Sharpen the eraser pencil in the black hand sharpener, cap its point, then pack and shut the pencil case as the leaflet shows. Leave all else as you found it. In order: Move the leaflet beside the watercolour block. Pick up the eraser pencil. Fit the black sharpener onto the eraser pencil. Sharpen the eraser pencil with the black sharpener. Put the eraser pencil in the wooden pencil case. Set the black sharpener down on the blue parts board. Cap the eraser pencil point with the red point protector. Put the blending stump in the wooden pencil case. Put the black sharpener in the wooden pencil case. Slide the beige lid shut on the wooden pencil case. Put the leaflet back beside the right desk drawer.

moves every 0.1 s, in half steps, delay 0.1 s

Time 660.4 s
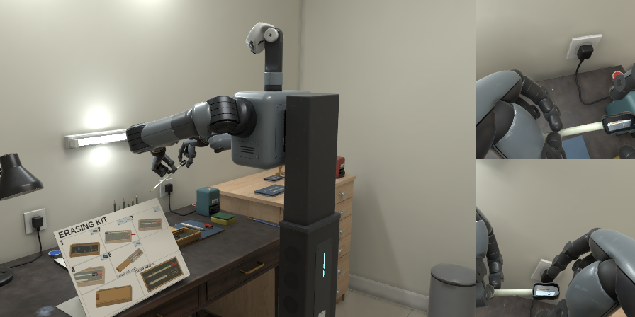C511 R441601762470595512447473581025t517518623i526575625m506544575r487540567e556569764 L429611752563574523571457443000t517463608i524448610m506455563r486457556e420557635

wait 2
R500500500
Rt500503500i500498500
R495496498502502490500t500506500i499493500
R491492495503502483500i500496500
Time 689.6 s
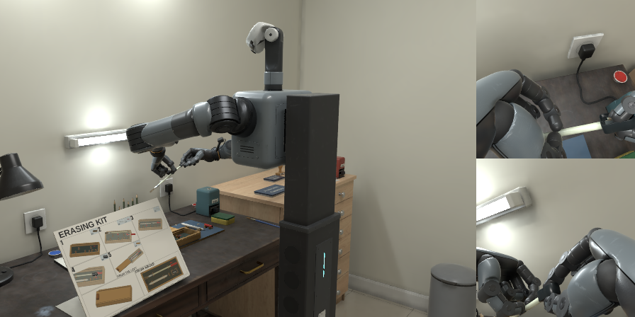C511 R440604762435547440426480564000t514538623i524553624m506545563r487542557e577578756 L428612751563574523571457444000t517463608i524448610m506455563r486457556e420557635

R500502496478516479500t507515495r500501500
R500502496478516479500
R498502496475518478500
R498502496460528463500e475522483
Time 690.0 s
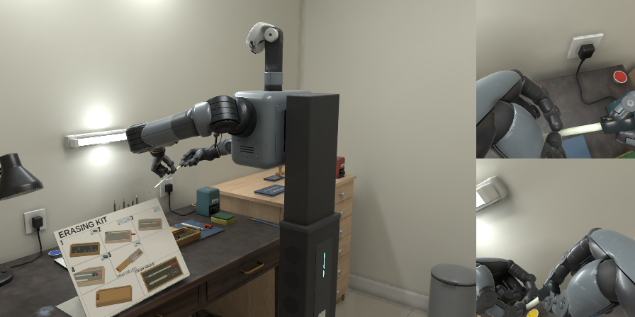C511 R440603761435547440433503575000t515538623i524554624m506545563r486543557e576587749 L428612751563574523571457444000t517463608i524449610m506455563r486457556e420557635

R499502494441542445500
R499500494430550437500
R497502493427550434500e427490522
R497500493426550432500
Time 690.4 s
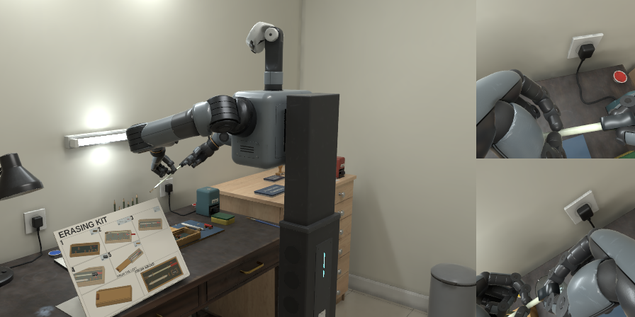C511 R441603761434546441471557577000t515538623i524554624m506545563r486543557e568590747 L428612751563574523571457444000t517463608i524449610m506455563r486457556e420556635

R498500495428550431500
R498500495428548431500
R497502493429546433500
R499502492451530454500
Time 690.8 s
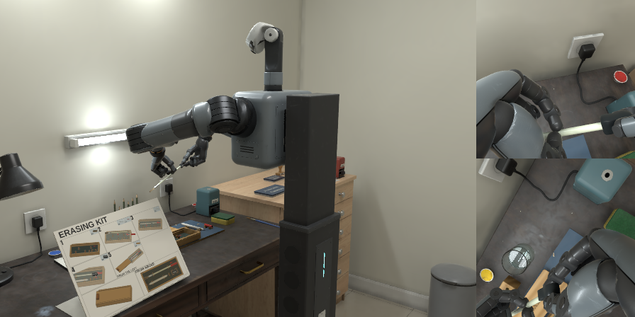C511 R441603761434546441532589534000t515537623i524553624m506545563r486543557e550585752 L428612751563574523571457444000t517463608i524448610m506455563r486457556e420557635

R499500492480512480500
R499500494496502495500
hold
hold
